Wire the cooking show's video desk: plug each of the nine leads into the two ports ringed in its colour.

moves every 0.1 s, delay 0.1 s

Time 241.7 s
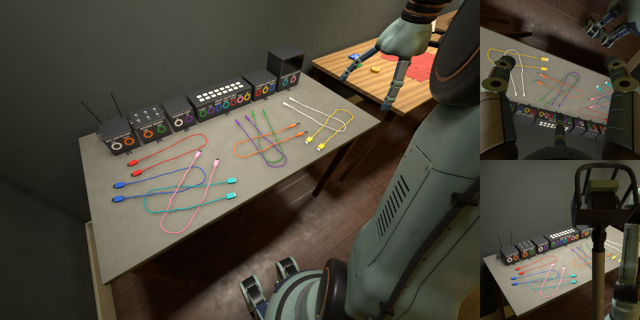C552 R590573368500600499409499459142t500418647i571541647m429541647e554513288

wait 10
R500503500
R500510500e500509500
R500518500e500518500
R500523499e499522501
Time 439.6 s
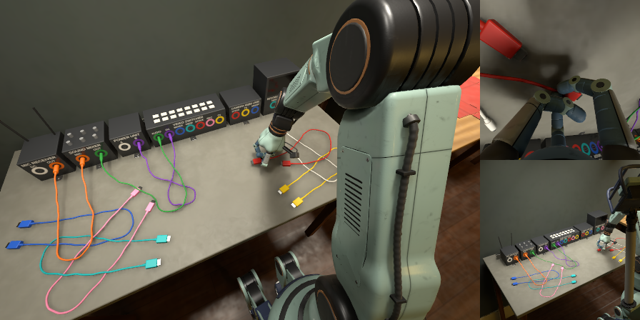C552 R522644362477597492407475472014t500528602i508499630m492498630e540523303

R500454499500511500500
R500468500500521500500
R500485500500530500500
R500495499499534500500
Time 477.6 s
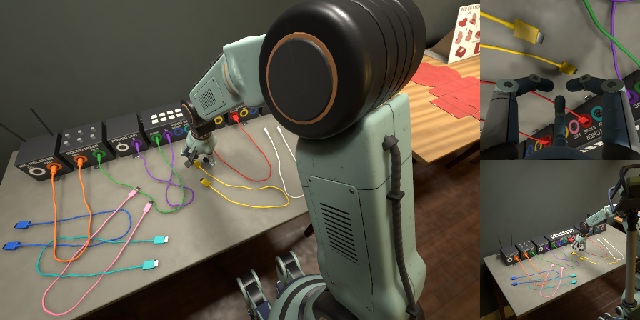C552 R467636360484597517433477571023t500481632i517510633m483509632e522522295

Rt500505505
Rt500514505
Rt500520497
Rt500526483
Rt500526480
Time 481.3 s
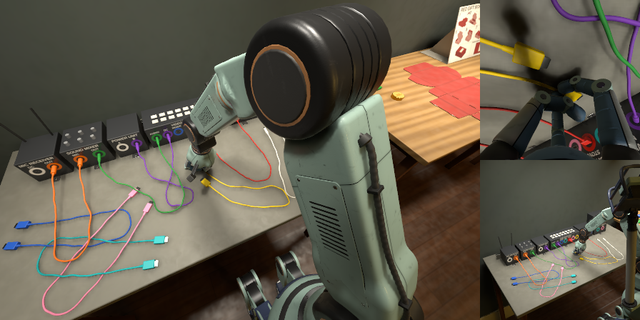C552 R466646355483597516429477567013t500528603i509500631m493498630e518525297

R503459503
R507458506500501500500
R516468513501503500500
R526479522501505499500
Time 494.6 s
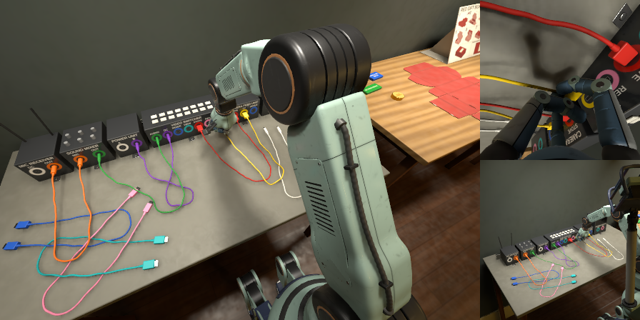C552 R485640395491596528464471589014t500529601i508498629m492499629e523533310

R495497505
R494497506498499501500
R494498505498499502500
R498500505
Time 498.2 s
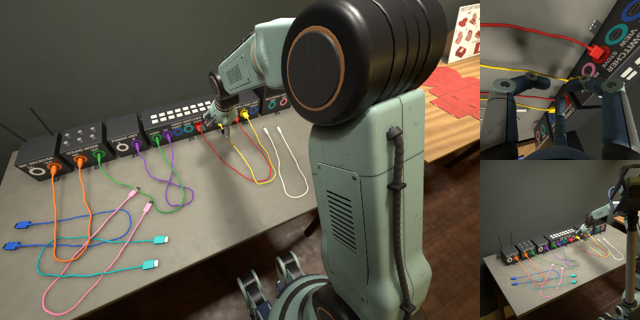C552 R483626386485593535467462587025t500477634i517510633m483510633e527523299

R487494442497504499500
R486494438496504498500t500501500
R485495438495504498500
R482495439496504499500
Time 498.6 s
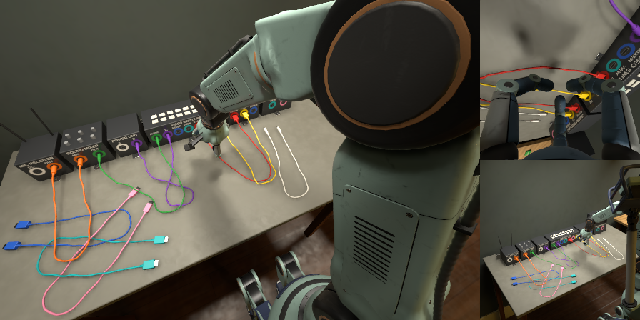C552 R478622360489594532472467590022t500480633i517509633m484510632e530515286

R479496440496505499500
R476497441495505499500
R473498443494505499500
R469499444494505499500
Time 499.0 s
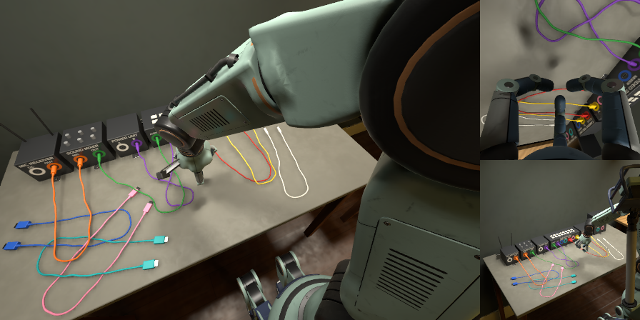C552 R469621334493596527478472593022t500481633i517509633m484510632e533512276

R467500445495505499500
R465500446494506499500
R465500447494506499500
R464501446494506500500
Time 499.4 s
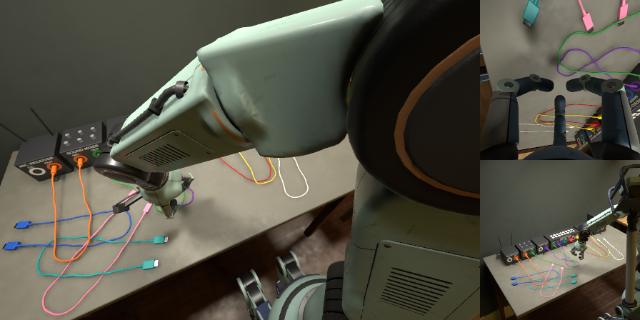C552 R455620310497598521486479597022t500481633i517509633m484510632e528512274

R463501445494506500500
R463501446494506500500
R462501448494505500500
R458503452494506500500
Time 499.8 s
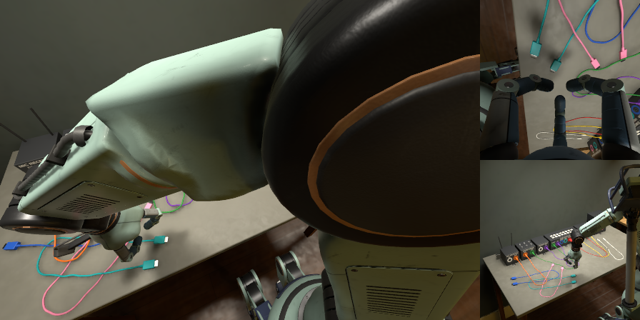C552 R439621287500599515494485599022t500481633i517509633m484510632e517515271

R453505457494506500500
R447507464493507500500
R444509469493507501500
R445512472494506501500
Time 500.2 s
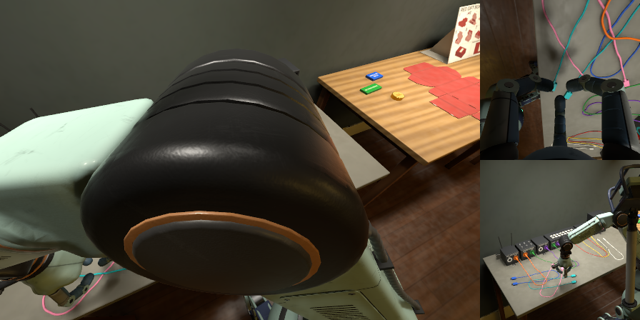C552 R419623269502600506504494600022t500481633i517509633m484510632e500523267

R449516473495505501500
R458522471497503501500
R469525472498502501500
R481520478
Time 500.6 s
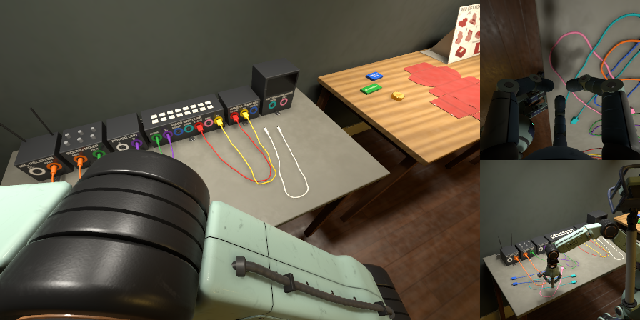C552 R399631256502600501511499599022t500481633i517509633m484509632e482537262

R489514486
R495506494
R499502498
hold
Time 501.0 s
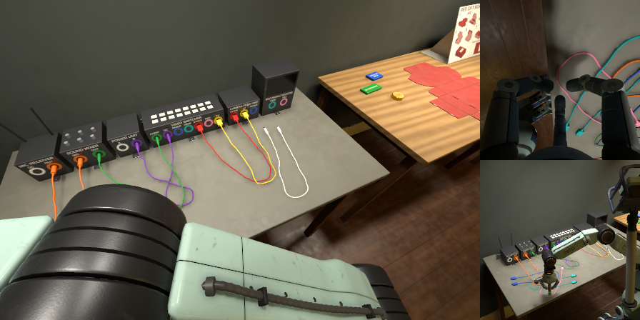C552 R395636251501600500511500599022t500481633i517509633m484509632e476544259

hold
R496508501500502500500
R493517502500503501500
R492526502500504501500
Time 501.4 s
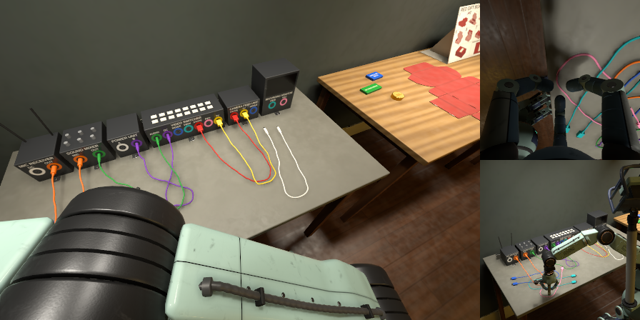C552 R394638251501600500513500599022t500481633i517509633m484509632e475545259

R492529501500504500500
R495523501501503500500
R498514501
R500506500
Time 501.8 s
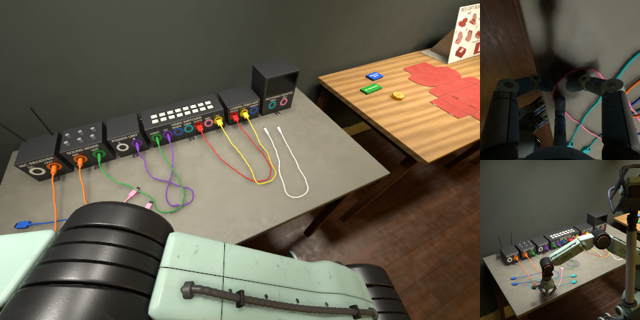C552 R391649251501600501518499598022t500481633i517509633m484509632e471551258

hold
hold
hold
Rt500505500i496497500m504498500
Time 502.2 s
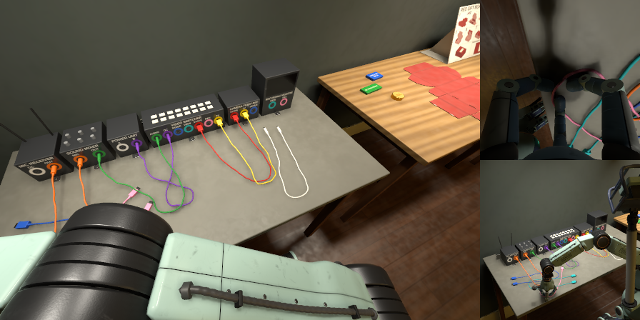C552 R391650251500600501518499598022t500481633i517509633m484509632e471552258

R500501500
Rt500505500i495497500m504498500
Rt500504500i495498500m504497500
Rt500504500i495498500m504497500
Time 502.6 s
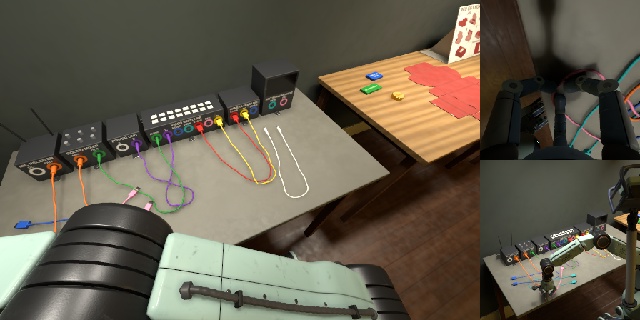C552 R391650251500600501518499598012t500486633i512507633m487508632e471552258

Rt500504500i495498500m504497500
Rt500504500i495497500m504498500
Rt500505500i495497500m504498500
Rt500505500m505498500
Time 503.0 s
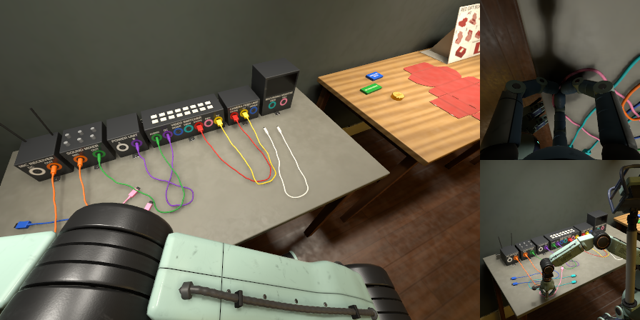C552 R391650251500600501518499598004t500490633i508505633m491505633e471552258

R500500500t500506499i499499499m505497499
R501495501t500501498m505496499
R501489504t500503497i496497497m503498497
R502479512t500505496i493495495m506496495
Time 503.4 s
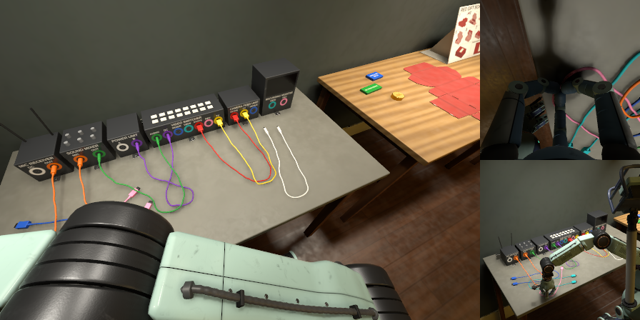C552 R391648252500600501518499598002t500491634i508506634m493504635e471551258

R504470522t500508495i491494493m508496493
R506460532t500509495i490494493m509495493
R506452539
R507450542
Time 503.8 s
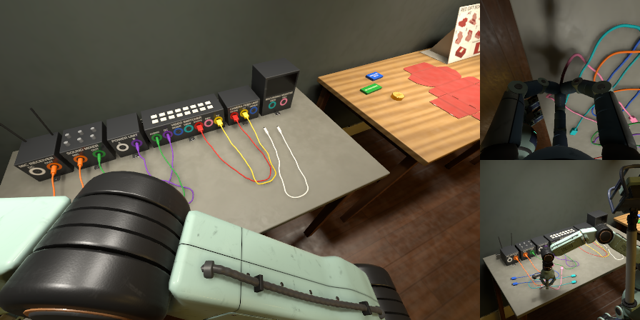C552 R393633263500600501518500598001t500492634i508505634m493504634e476545263

R507449542m509494492
R507449540
R507449539
R508448539500500501500
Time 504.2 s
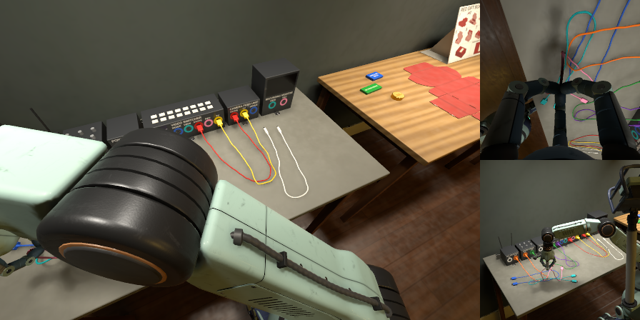C552 R396610281500600500518500598001t500492634i508505634m493505634e482539270

R508449536501500503500
R508448533503500505500
R507447532504500508500
R507447530504500511500
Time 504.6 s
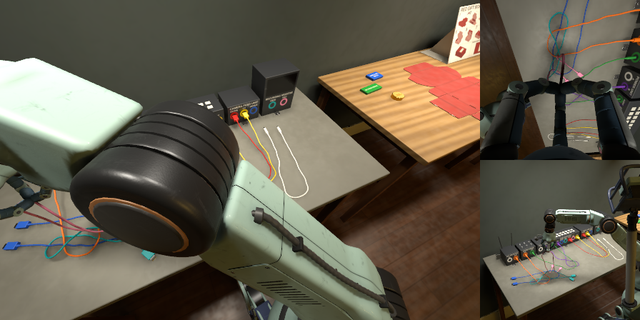C552 R399587297494600502518499598001t500492634i507505634m493505634e487536275

R507450527505500512500
R506455519506500512500
R504462510506500512500
R502466505506500513500
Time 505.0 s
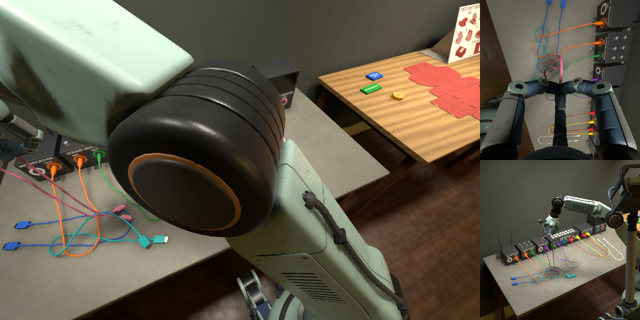C552 R401564307473596511518494598001t500492634i507505634m493505634e499526276

R501466504506500513500
R501460502505500511500
R501457501504500510500
R500465500503500507500
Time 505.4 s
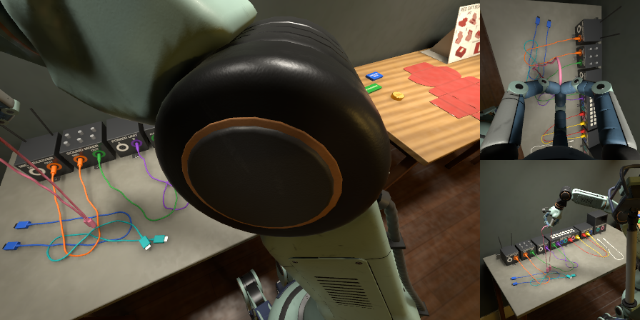C552 R401549309459590517519490598001t500492634i507505634m493505634e506521274

R500478500502500504500
R499489500
hold
hold
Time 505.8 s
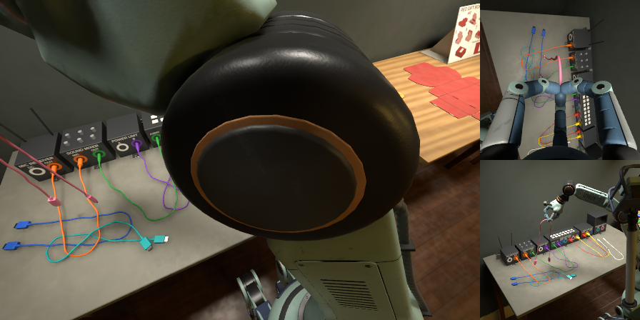C552 R401541309454587519520489597001t500492634i507505634m493505634e507520274

hold
hold
hold
hold
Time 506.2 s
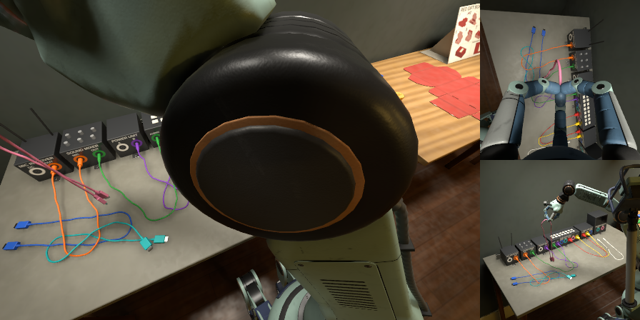C552 R401541309454587519520489597001t500492634i507505634m493505634e507520274

hold
hold
hold
hold
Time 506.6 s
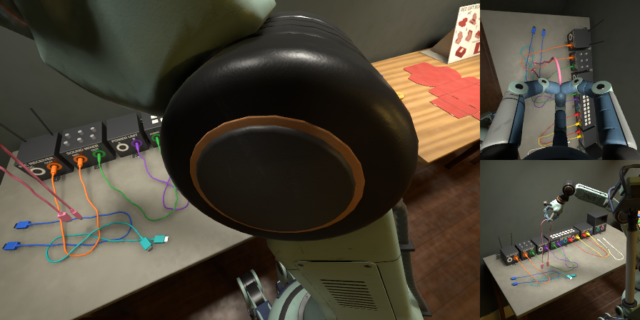C552 R401541309454587519520489597001t500492634i507505634m493505634e507520274

hold
hold
hold
hold
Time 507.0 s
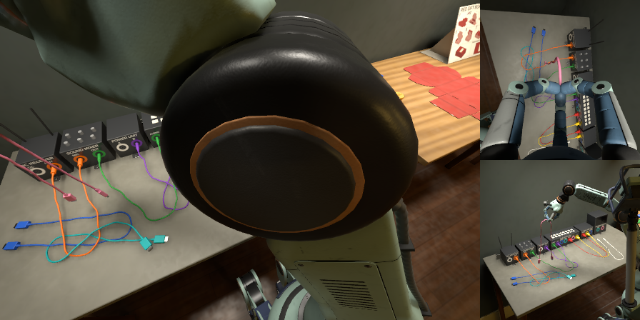C552 R401541309454587519520489597001t500492634i507505634m493505634e507520274

R503500502500501500500
R507500505499502500500
R514499510499503499500
R520499514498505498500
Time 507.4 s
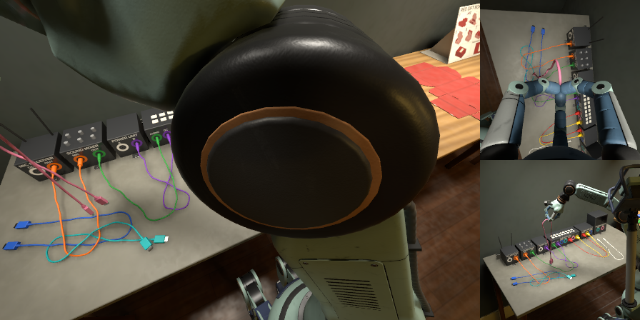C552 R403541310455587519522490597001t500492634i507505634m493505634e508520274

R525500518497506496500
R528500522497507495500
R533501526496509494500
R539501529496511494500
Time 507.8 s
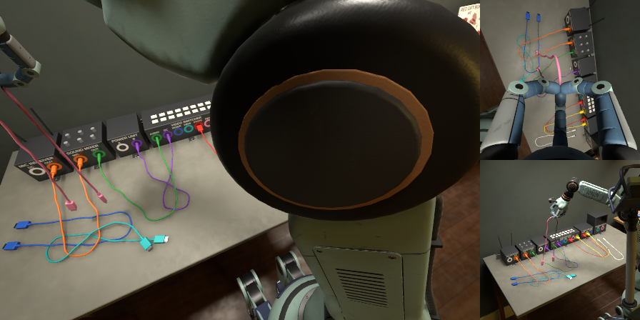C552 R415541319462590520531492595000t500492634i507505634m493505634e513518276

R545500533495512493500
R548500536494512492500
R550500538494513491500
R551500538494513492500
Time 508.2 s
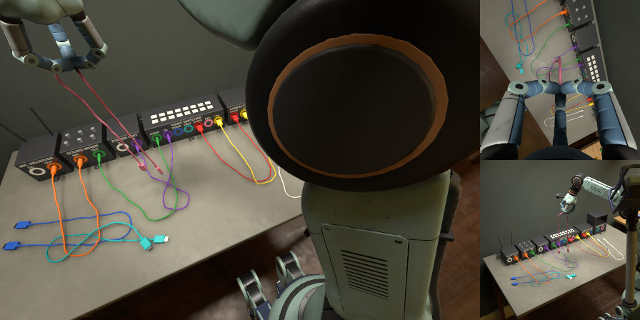C552 R435541334475595518547496588000t500492634i507505634m493505634e518517280

R552500538495514494500
R551500538497514496500
R547501535499512498500
R543504532499511499500
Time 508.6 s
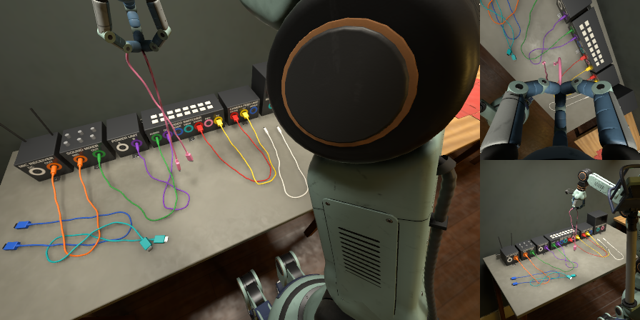C552 R458541350485598515563498577000t500492634i507505634m493505634e522518285

R538510528499510498500
R531516524498509497500
R523517518497507497500
R517517513495506496500
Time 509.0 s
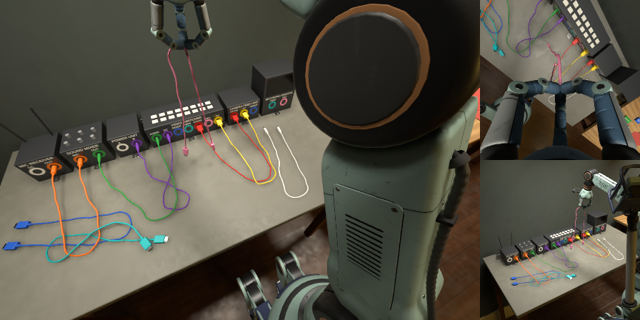C552 R473547362489599514574499568000t500492634i507504634m493505634e527517287

R507517505494504496500
R497519498494503496500
R488521490495502496500
R481525485495501496500
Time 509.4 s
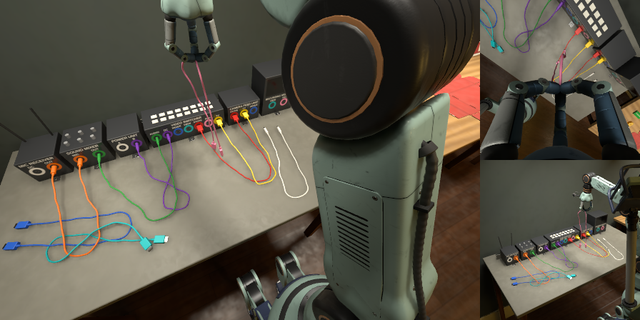C552 R475554363495600506578500563000t500492634i507504634m493505634e526519291

R475528481496500497500
R472529478497500498500
R468530474498500499500
R465532472
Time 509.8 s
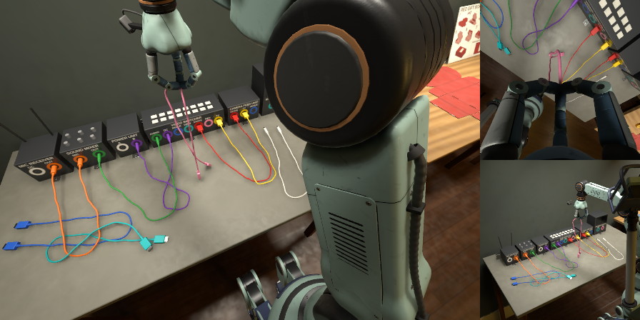C552 R464567354500600500578500563000t500492634i507504634m493505634e522520290

R464535471
R464537471
R463541471
R464544471
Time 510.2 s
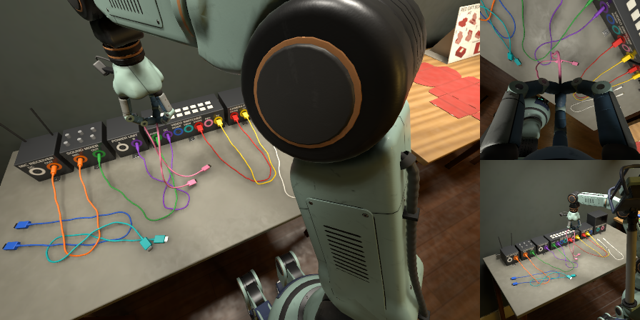C552 R448583341501600500578499563000t500492634i507504634m493505634e518520287

R465545472
R466546473
R467547474
R469546475
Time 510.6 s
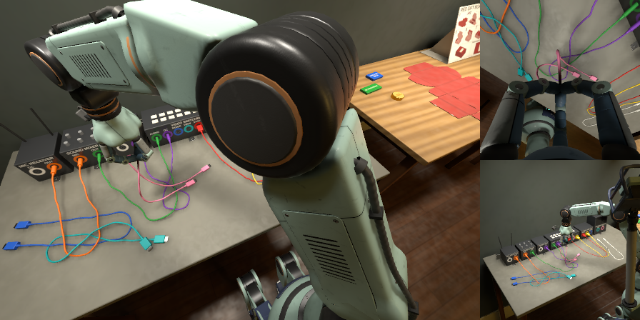C552 R433603329501600500578499563000t500492634i507504634m493505634e509524286

R471545477
R471544478
R473543479
R476542481
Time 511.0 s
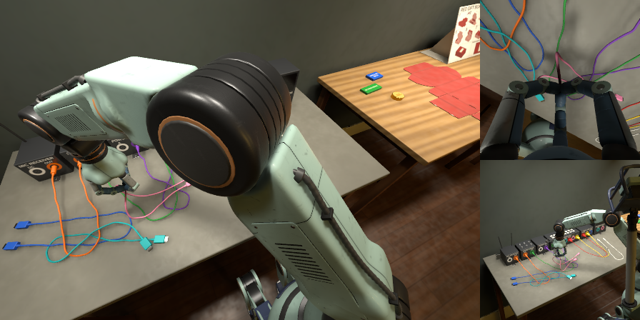C552 R420623318501600500578499563000t500492634i507504634m493505634e498531286

R479537484
R483532486
R487525489
R490521492
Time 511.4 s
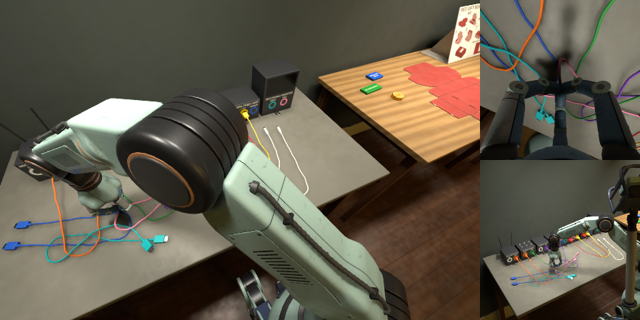C552 R412639311501600500578499563000t500492634i507504634m493505634e488540286

R491519493
R492517494
R495511496
hold
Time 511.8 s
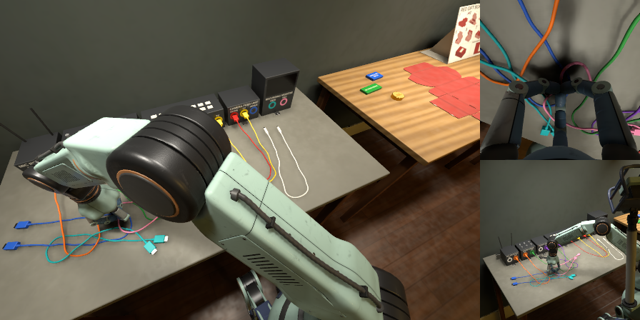C552 R408647308501600500578500563000t500492634i507504634m493505634e483545285

hold
hold
R500501501
Rt500503496i495497495m504497495
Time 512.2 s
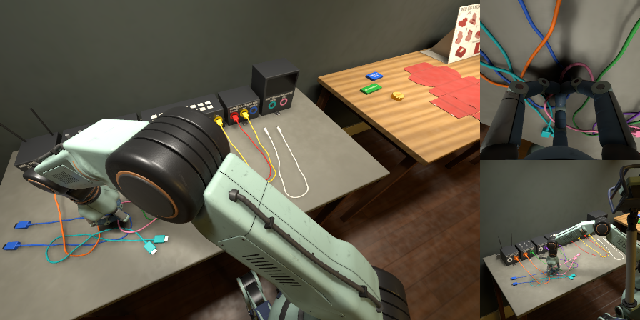C552 R408647308500600500578500563000t500492634i507504634m493505634e483545285

R500499500t500495498i503501497m496501497
R500496500t500490498i509505498m491504498
R500489500t500489500i510505500m490505500
R501482500i508505501
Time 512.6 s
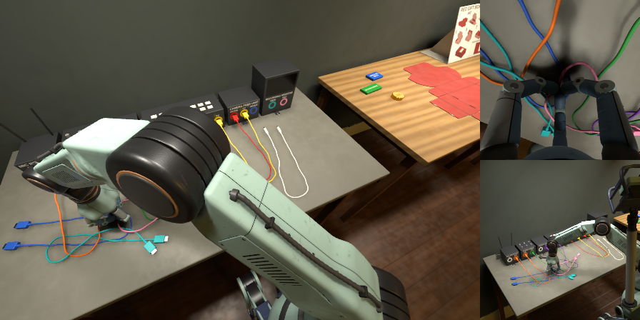C552 R408646308500600500578500563010t500486632i511506632m489506631e483545285

R503474501i503502501
R506470503500500499500t500499500
R514476510501500498500
R524486517502499497500t500501500
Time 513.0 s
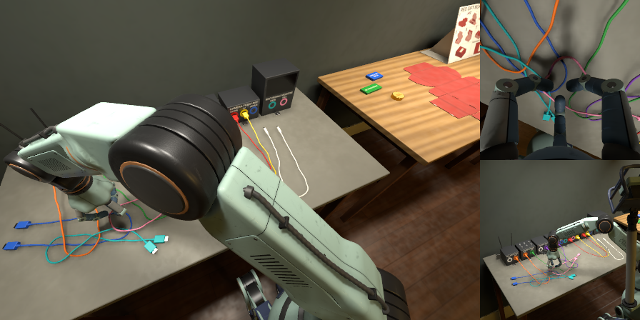C552 R410635310501600501578499563023t500480633i517510633m483510633e486541284

R536491525503499496500
R545492530504499495500
R549492533505499494500
R551492535505499494500
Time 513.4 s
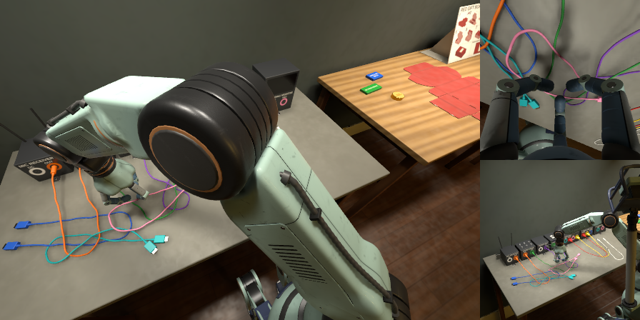C552 R427630321507600506577491564022t500481633i516510633m483510633e495533286

R551493535505499494500
R551493535505499494500
R549497533504500494500
R545504531504500495500
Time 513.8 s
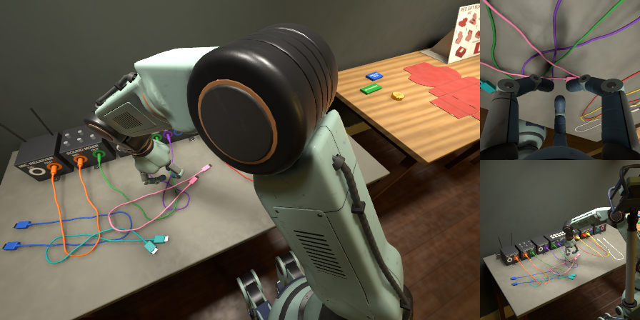C552 R449627337514598512575481564022t500481633i516510633m483510633e506527289

R540514528
R534521523501499498500
R523520516
R513514510501500499500
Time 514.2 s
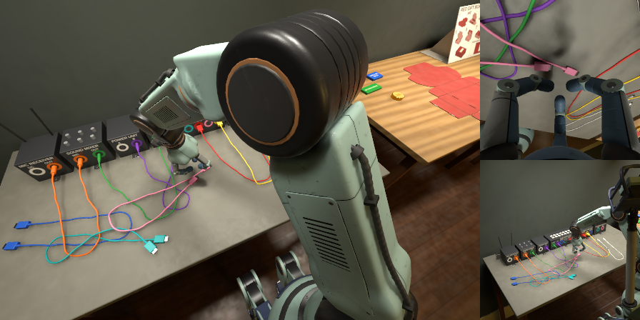C552 R466634348518597515573477564022t500481633i516510633m483510633e512525292

R506507504
hold
hold
hold
Rt500513506
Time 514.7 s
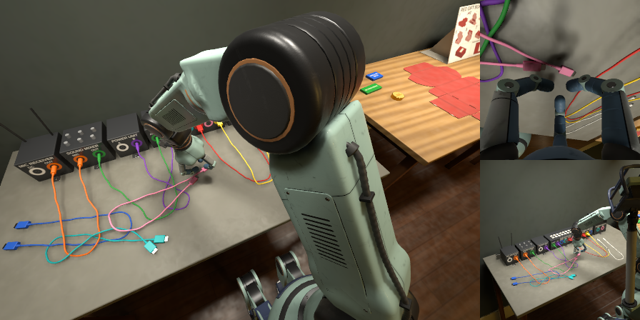C552 R468637349519597516573476564022t500481633i516510633m483510633e513526294

Rt500518500
Rt500524490
Rt500526481
Rt500524479
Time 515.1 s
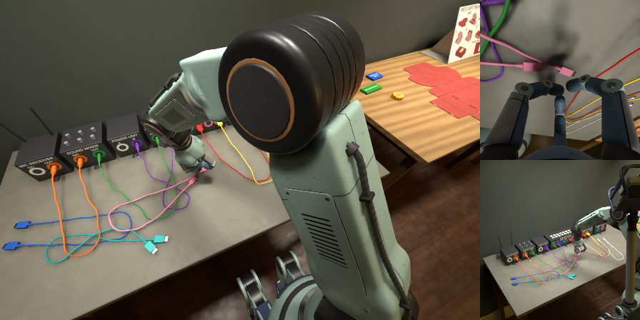C552 R468637349519597516573476564011t500502630i516510633m483510633e513526294

Rt500521478
Rt500514483
Rt500508489
hold
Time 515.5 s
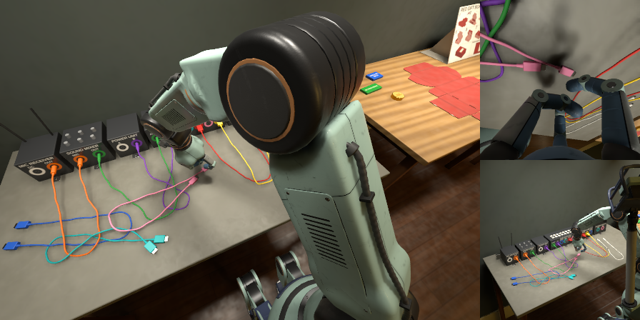C552 R468637349519597516573476564027t500527605i516510633m483510633e513526294

hold
R497506501
R494514502500499500500
R492524503
